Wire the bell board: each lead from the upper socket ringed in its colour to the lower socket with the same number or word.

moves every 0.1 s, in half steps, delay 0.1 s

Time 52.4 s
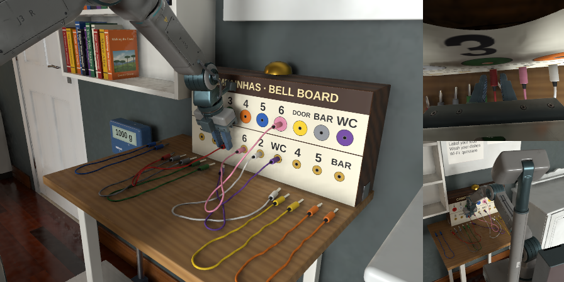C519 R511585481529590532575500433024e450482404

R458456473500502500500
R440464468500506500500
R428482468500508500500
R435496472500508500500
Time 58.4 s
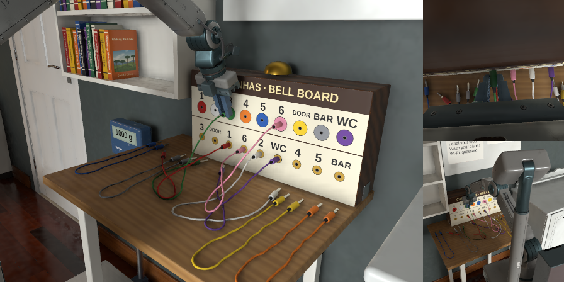C519 R512562481527591530575500433012e448475400

R500502500
R498502499
hold
hold
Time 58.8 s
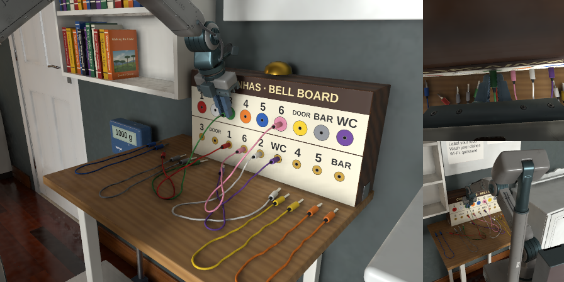C519 R512562481529590532575500433012e447473399

R498502499500500500512
hold
hold
hold
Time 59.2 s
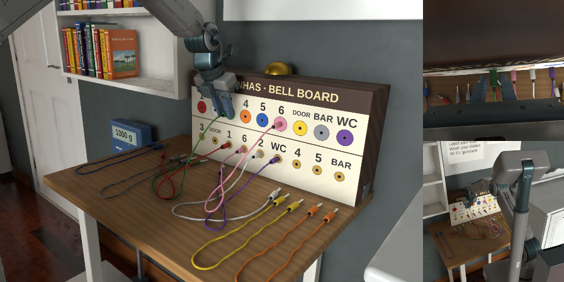C519 R511562481529590532575500433024e447473399

R498490496
R491474492
R472476489501504498500
R444498490502510497500
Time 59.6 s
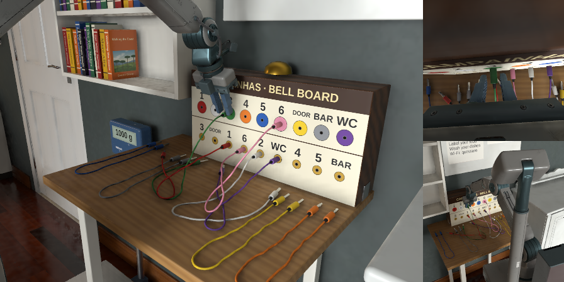C519 R509559479530590532574500432024e444469398

R430526498505516492500
R430548505509524487500
R435560508511530486500
R438560508511530486500
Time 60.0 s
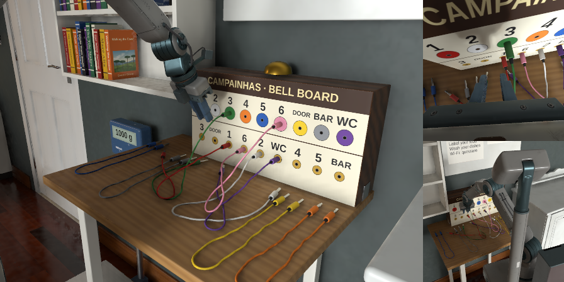C519 R496566480540586532564499423024e431466403

R446550506509524489500
R459534505505516492500
R477522502503510495500
R490510501
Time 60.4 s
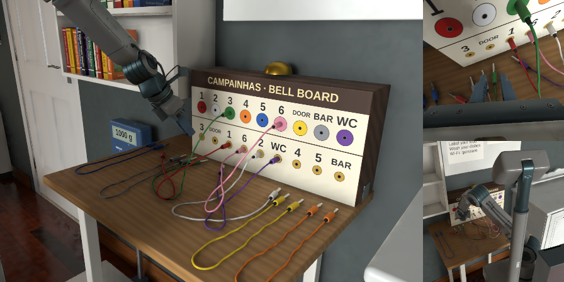C519 R485576481551581530550500414024e410471415

hold
hold
hold
R503516502
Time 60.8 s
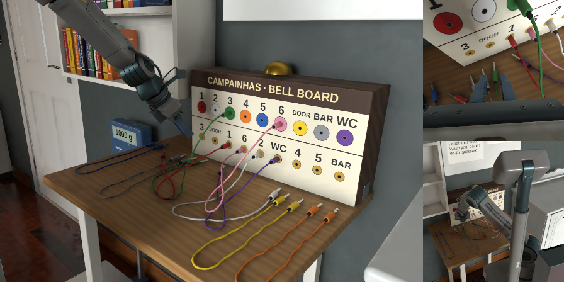C519 R485576481551581530550500413024e408473417

R508536503
R514558504
R518572505
R518574505
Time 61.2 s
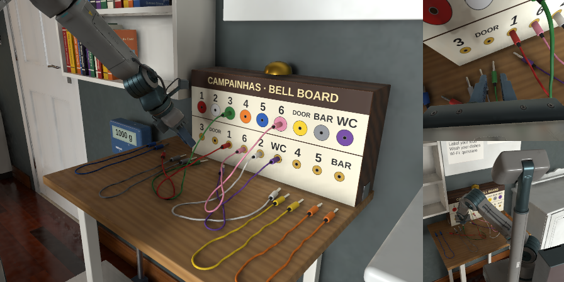C519 R487588482551581529549500413024e410481422

R515566507
R509550504
R506534502
R503518499
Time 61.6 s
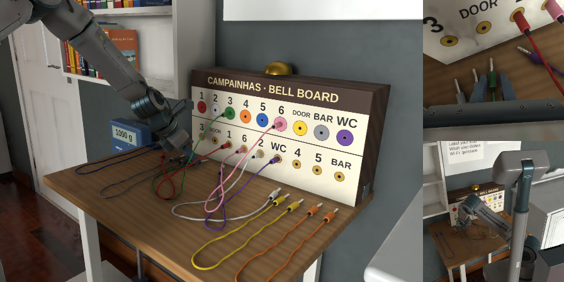C519 R490599483551581529549500413024e413490426

hold
R502504501
hold
hold
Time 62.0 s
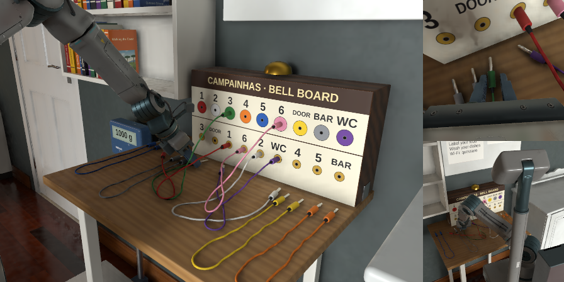C519 R490600483551581530550500413024e413490426

R500500500
hold
R500500500500500500476
hold
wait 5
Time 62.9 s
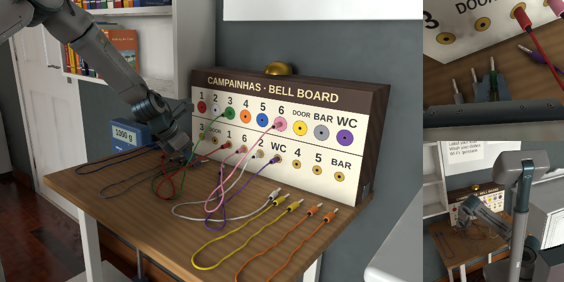C519 R490600483552580529550500413012e413490426

hold
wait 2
R496480502
R490460505500498500500
R480440509500492500500
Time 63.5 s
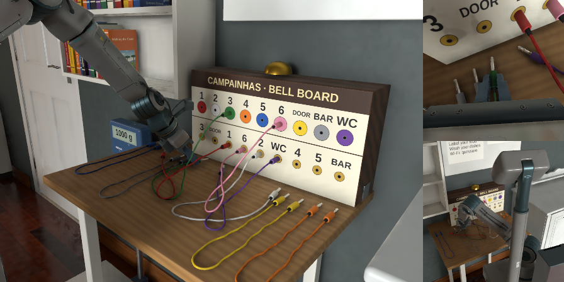C519 R489597484551580530550500413012e413489426

R476432511500482500500
R485432509499472502500
R493444507499466502500
R489476517500468500500
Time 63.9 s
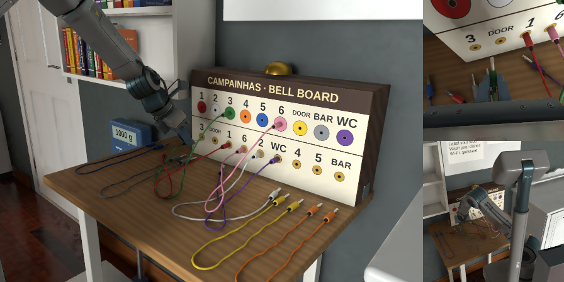C519 R485582486545581539566500425012e418474416

R480508528500474500500
R491526532500484500500
R512524526
R515514514
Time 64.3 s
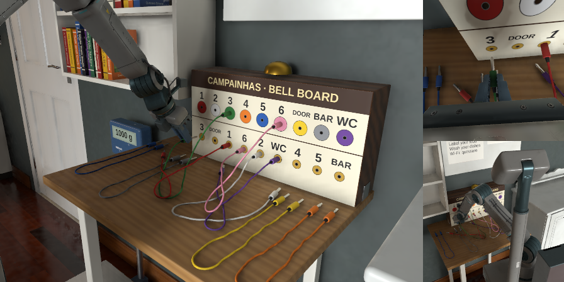C519 R484585492540581544575500433012e424477416

hold
hold
hold
R504498505
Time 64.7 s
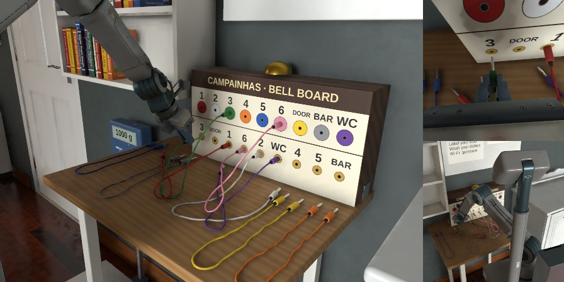C519 R485586492540581544575500433012e424478416

R508496510
R513498513
R515500514
R515500517
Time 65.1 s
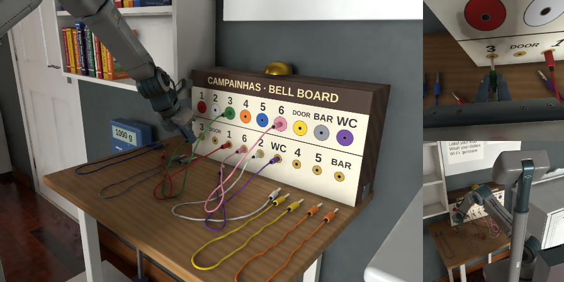C519 R487585495540581544575500433012e427479416

R516500520
R518500521
R522498526503500499500
R523498527
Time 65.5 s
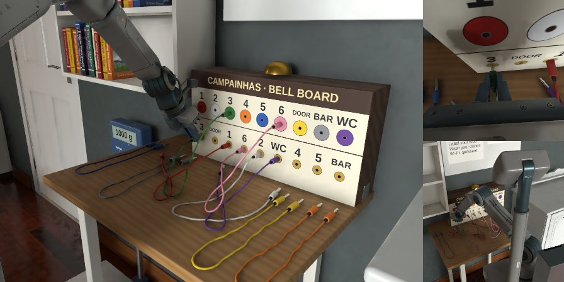C519 R490585498539581543574499433012e429482417

R528498530
R523500527
R512500515
R506500509
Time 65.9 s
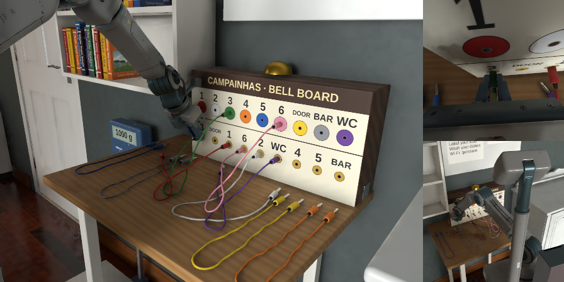C519 R492585500539582543574500433012e432485417

R499500502
R498500499
hold
hold
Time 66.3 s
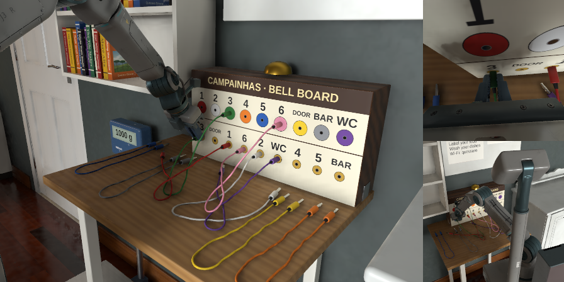C519 R492585500540580544575500433012e431484417

R500500500500500500512
hold
hold
hold
R499496497
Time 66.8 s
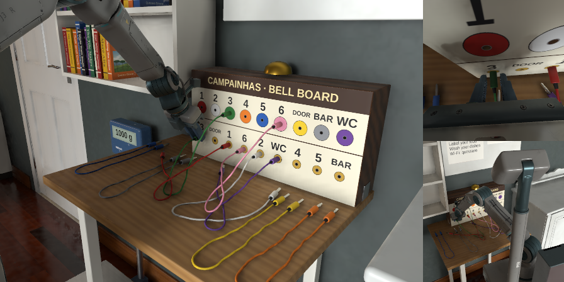C519 R492585500540580544575500433024e431484417

R492484490
R489466481
R493440467
R501422453
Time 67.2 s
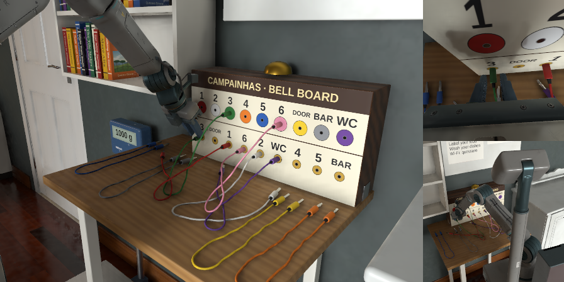C519 R490580497540580544575500433024e429480415

R518412445
R532414442500500500500
R544424435501502498500
R552436426
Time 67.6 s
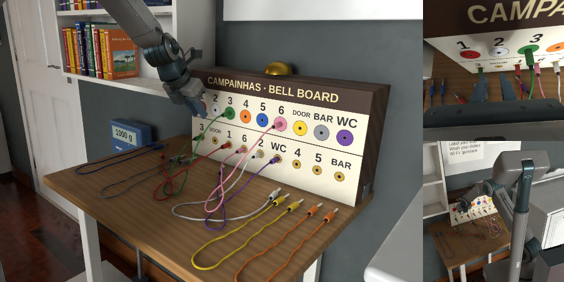C519 R495562485540580545574500433024e430465402

R557462418
R563488410502500501500
R565502406503500499500
R565504406
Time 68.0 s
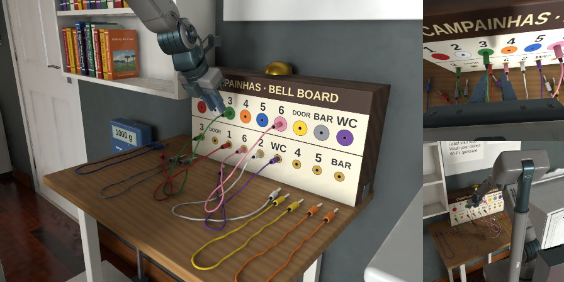C519 R507555466541579545574500433024e438458387

R564506408501502498500
R565506406
R564504408503502499500
R562508407
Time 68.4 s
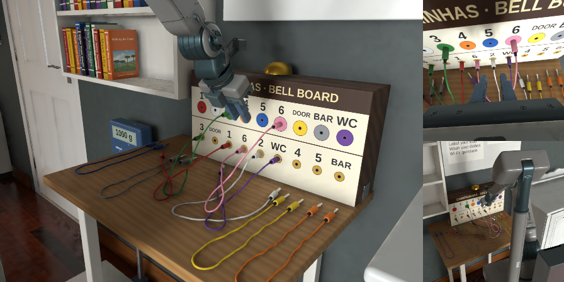C519 R523556443543578546573500432024e451456368

R560522410501500498500
R556542420501500498500
R543566440
R529580459503502499500
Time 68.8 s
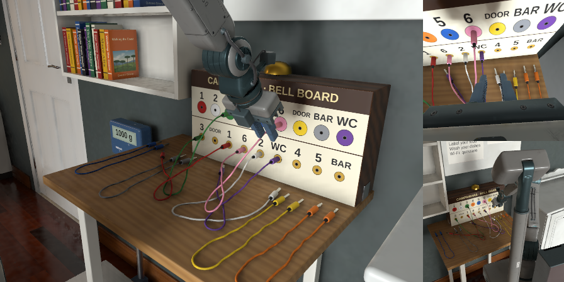C519 R534563427543577546573499432024e459460356

R516570475
R508546484
R504522491
hold
